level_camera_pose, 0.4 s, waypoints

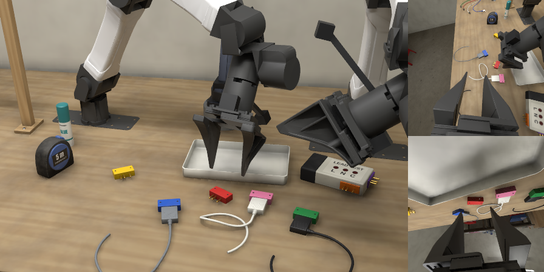R 32 502 831, -27 80 -54, 91 4 -40, 58. L 115 353 698, -79 59 14, 39 32 86, 36. Camera 554, -1 47 88, 100 2 0
R508625458473580446591504460058 L529588425421559514539532586036

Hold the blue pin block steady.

R478622453492581443599500485058
